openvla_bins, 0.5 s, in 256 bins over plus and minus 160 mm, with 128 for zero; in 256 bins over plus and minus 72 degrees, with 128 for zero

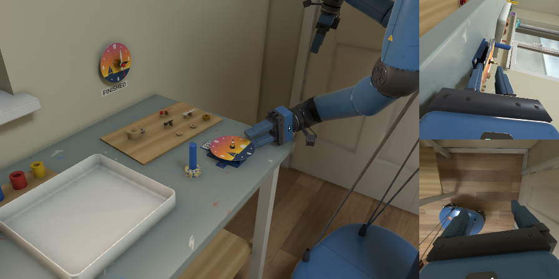R 407 -358 1344, -17 79 59, 39 -50 77, 94. L 112 -1 961, -88 38 -27, -16 -79 -60, 30. Base. Camera 544, 2 -85 -53

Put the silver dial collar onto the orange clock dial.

128 128 128 128 128 128 255 147 110 127 129 129 127 81 128 128 128
